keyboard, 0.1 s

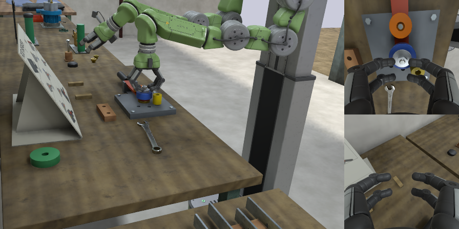R -333 364 1504, -72 67 18, 24 0 97, 39, tips 19 -27 130, 18 28 130, -18 27 130, -18 -28 130. L -70 461 1286, 0 100 0, 94 0 34, 24, tips 19 20 130, 18 -20 131, -18 -19 130, -18 19 130. Base. Camera 1424, 3 39 92, 100 -7 0

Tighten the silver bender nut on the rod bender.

L> d3 w3 q12
